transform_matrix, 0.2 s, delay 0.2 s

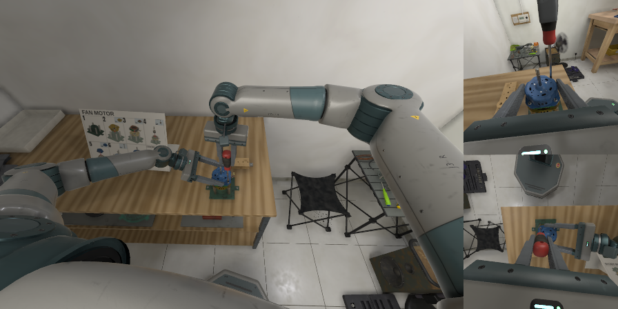R 507 151 1116, 0 0 -100, -10 99 0, 31. L 531 188 973, 23 -85 -47, -97 -26 0, 83. Base. Head 16 51. Camera 130 25 1643, 61 18 -78, 28 -96 0
right matrix: -0.995 -0.101 0.001 0.507 -0.101 0.995 0.001 0.151 -0.001 0.001 -1.000 1.116; gripper: 0.031
left matrix: 0.118 -0.967 0.227 0.531 -0.452 -0.256 -0.855 0.188 0.884 -0.002 -0.467 0.973; gripper: 0.083
base: 0.000 0.000 0.000
head: 0.283 0.883

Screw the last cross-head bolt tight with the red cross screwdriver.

right matrix: -0.765 -0.644 -0.001 0.507 -0.644 0.765 0.000 0.151 0.001 0.001 -1.000 1.112; gripper: 0.000
left matrix: 0.118 -0.966 0.228 0.531 -0.453 -0.257 -0.853 0.188 0.883 -0.002 -0.469 0.973; gripper: 0.073
head: 0.285 0.883
